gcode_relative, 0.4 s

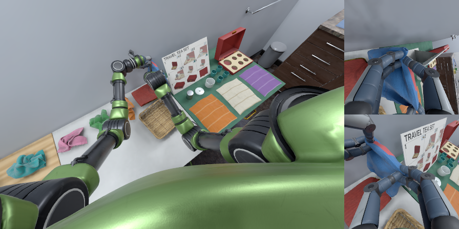R 676 -90 1030, 71 -46 -53, -37 -89 28, 0, tips 0 -7 142, 12 4 147, -12 -3 143. L 793 -45 1029, 58 -54 -61, -5 -77 64, 0, tips 0 9 145, 12 -4 146, -12 -4 146. Base. Camera 95 -17 1602, 42 -12 -90, -27 -96 0

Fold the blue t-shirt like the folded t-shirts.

T1 G91 G1 X2.9 Y-7.5 Z-35.3 A0.0 B0.0 C0.0 S0.1
T2 G91 G1 X2.6 Y-7.2 Z-34.6
